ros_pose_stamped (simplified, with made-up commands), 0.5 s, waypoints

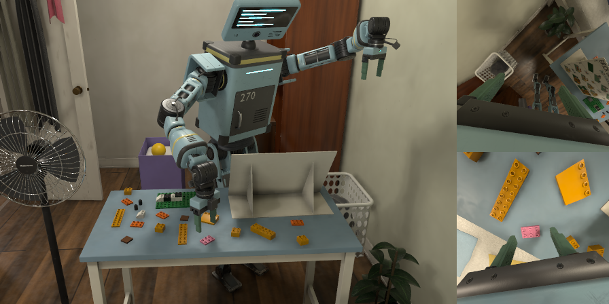R 455 -577 63, 0 0 -100, -21 98 0, 68. L 530 281 513, 0 0 -100, 0 -100 0, 110. Base. Camera 1421 -1270 828, -71 59 -38, 64 77 0
right_pose: {position: {x: 0.4547, y: -0.5772, z: 0.0633}, orientation: {x: 0.103, y: -0.995, z: -0.002, w: 0.001}}
right_gripper: {position: 0.0680}
left_pose: {position: {x: 0.5302, y: 0.2812, z: 0.5125}, orientation: {x: 1.000, y: -0.001, z: 0.000, w: 0.001}}
left_gripper: {position: 0.1100}
base: {forward: 0.0000, left: 0.0000, turn_left: 0.000}

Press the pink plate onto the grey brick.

right_pose: {position: {x: 0.4694, y: -0.5816, z: 0.0397}, orientation: {x: 0.074, y: -0.997, z: 0.000, w: 0.000}}
left_pose: {position: {x: 0.5300, y: 0.2813, z: 0.5125}, orientation: {x: 1.000, y: -0.001, z: 0.000, w: 0.001}}
base: {forward: -0.0001, left: 0.0001, turn_left: 0.000}
